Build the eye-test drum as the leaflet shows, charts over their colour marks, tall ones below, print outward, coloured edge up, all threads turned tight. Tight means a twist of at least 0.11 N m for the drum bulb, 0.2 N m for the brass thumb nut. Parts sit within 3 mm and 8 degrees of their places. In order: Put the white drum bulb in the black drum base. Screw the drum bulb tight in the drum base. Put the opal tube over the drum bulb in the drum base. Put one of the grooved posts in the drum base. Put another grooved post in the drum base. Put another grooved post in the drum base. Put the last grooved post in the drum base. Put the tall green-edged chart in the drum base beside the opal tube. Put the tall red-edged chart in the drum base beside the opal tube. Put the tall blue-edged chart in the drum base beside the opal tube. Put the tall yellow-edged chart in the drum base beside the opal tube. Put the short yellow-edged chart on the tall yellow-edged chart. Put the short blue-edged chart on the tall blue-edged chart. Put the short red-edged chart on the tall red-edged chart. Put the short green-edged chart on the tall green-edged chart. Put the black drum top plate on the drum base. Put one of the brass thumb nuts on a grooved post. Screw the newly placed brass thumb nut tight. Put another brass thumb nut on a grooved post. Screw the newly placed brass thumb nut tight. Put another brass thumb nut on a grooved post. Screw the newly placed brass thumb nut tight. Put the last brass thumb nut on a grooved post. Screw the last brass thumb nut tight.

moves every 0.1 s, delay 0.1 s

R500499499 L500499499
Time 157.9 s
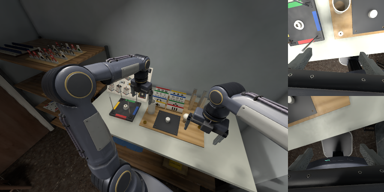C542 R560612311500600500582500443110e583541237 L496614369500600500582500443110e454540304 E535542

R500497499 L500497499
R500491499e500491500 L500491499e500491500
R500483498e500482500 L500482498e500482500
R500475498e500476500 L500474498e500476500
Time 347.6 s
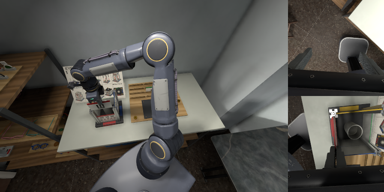C553 R438630337500600500481500598002e512546329 L363611259500600500574500568110e417537204 E458552

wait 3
R502500500
R502500501
hold
R501499500
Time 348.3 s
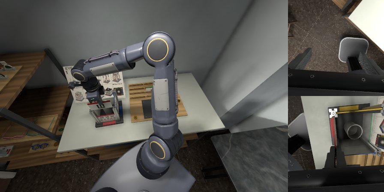C553 R439630338500600500481500598002e512546329 L363611259500600500574500568110e417537204 E458552

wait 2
R501501499
R501503499
R502505499
R502505499
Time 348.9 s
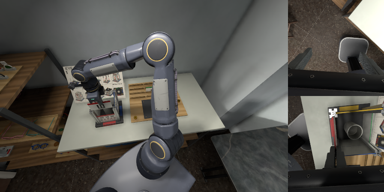C553 R438631338500600500481500598002e512546329 L363611259500600500574500568110e417537204 E458552

R501505500
R501504500
R501504500
R501503499
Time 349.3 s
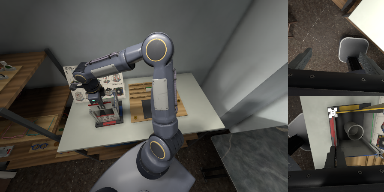C553 R439633338500600500481500598002e512546330 L363611259500600500574500568110e417537204 E458552

R501502499
hold
hold
hold
R501506499
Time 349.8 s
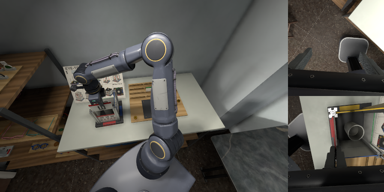C553 R439634338500600500482500598002e511546330 L363611259500600500574500568110e417537204 E458552

R501514499
R501523500
R501527500
R501526500
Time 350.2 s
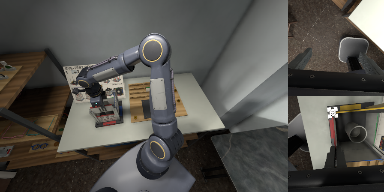C553 R439641338500600500481500598002e510548332 L363611259500600500574500568110e417537204 E458552

R501523499
R501516499
R501510499
R501504500
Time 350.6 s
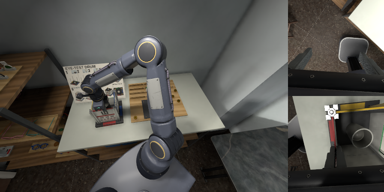C553 R439650337500600500482500598002e506551334 L363611259500600500574500568110e417537204 E458552

hold
hold
R501499500 L501499500
hold
hold
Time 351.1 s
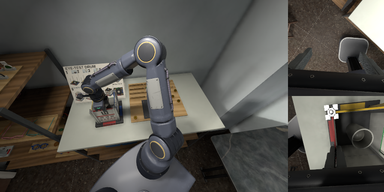C553 R439650338500600500481500598002e506551334 L363611259500600500574500568110e417537204 E458552

hold
R501500499500500500524
hold
hold
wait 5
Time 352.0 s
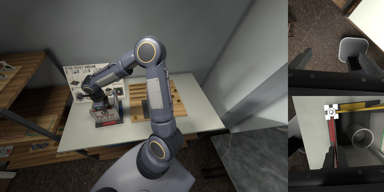C553 R439650338500600500481500598014e506551334 L363611259500600500574500568110e417537204 E458552

hold
hold
R501493499
R501481499
R502470501
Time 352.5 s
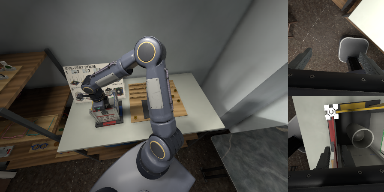C553 R439650338500600500482500598026e506551334 L363611259500600500574500568110e417537204 E458552

R507466505
R515471512
R525479521
R534490528
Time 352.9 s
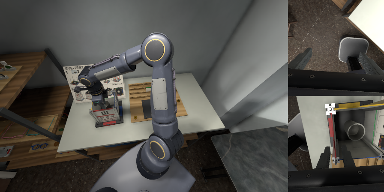C553 R441637340500600500482500598026e513547331 L363611259500600500574500568110e417537204 E458552

R541499534
R545507537500501500500
R544512537
R543516536501501500500
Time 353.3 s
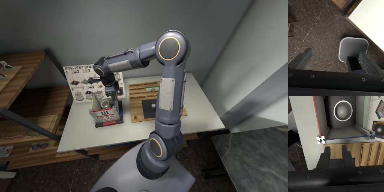C553 R457636353500600500482500598026e524545329 L363611259500600500574500568110e417537204 E458552

R543518536
R543519535
R543519536500501500500
R541519535
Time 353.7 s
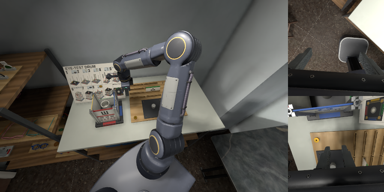C553 R474644368500600500483500599026e530546330 L363611259500600500574500568110e417537204 E458552

R543520536
R541519535501501500500e513513514
R543520535
R543520536
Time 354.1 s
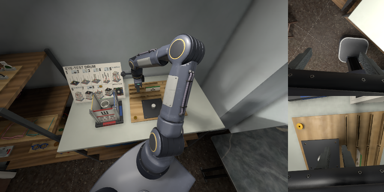C553 R491652383499600500484500599026e535550334 L363611259500600500574500568110e417537204 E458552

R541519535500501499500
R541519534
R541518533
R538517531501501500500
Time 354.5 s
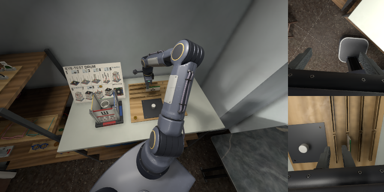C553 R508660398500600499485501599026e540558341 L363611259500600500574500568110e416537204 E458552

R531514526
R522510517
R510504508
hold
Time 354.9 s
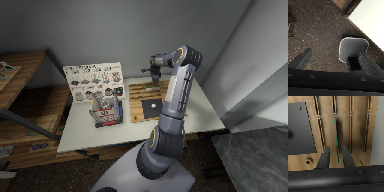C553 R521667409500600500486500599026e543566347 L363611259500600500574500568110e416537204 E458552

hold
R500499498
hold
hold
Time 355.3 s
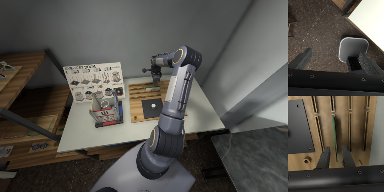C553 R522667410500600500486500599026e543566347 L363611259500600500574500568110e416537204 E458552

R500499498
hold
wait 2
R500507499
R500516498
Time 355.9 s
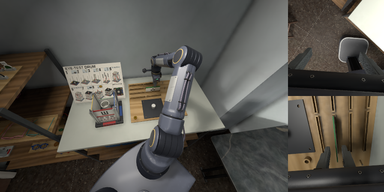C553 R522667409500600500486500599026e543566347 L363611259500600500574500568110e416537204 E458552

R500520498
R500516499500500500474
R500510499
R501505499
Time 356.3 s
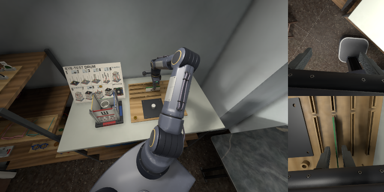C553 R521674409500600500486500599026e543569349 L363611259500600500574500568110e416537204 E458552

hold
hold
hold
hold
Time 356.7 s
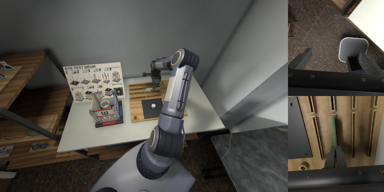C553 R522676409500600500486500599002e543570350 L363611259500600500574500568110e416537204 E458552

hold
hold
R500485499
R500470499
R500455499
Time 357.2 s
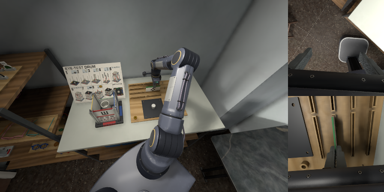C553 R522672409500600500486500599002e543569349 L363611259500600500574500568110e416537204 E458552

R496449497500503500500
R480448491500519500500
R463452484500536500500
R456459481500545500500e482479484
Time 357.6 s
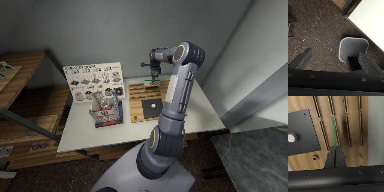C553 R516653407500600500503500600002e541560342 L363611259500600500574500568110e416537204 E458552

R459466481499546501500
R461472482499546501500
R459474482500546501500
R457477482500546500500
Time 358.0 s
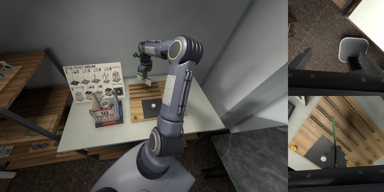C553 R499639400500600500563500578002e534551336 L363611259500600500574500568110e416537204 E458552

R458479481500545500500
R457481482500545500500
R457482481500545501500
R457483481500545501500
